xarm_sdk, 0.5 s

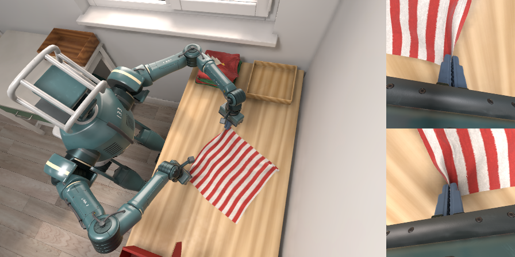R 390 0 16, 10 24 -97, 94 -35 1, 2. L 483 285 49, -10 -23 -97, -92 38 1, 2. Base. Camera 661 -157 1045, -30 33 -89, 90 42 -14
right.set_servo_cartesian([390.2, 0.0, 16.3, 179.3, -14.8, 70.0])
right.set_gripper_position(15)
left.set_servo_cartesian([482.9, 284.9, 48.6, 179.6, -14.7, -112.4])
left.set_gripper_position(15)
base.move(0.0, 0.0, 0.0)

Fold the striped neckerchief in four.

right.set_servo_cartesian([380.0, 10.6, 80.7, 175.5, -14.7, 69.7])
right.set_gripper_position(5)
left.set_servo_cartesian([480.3, 290.8, 91.6, 183.6, -13.2, -112.1])
left.set_gripper_position(0)
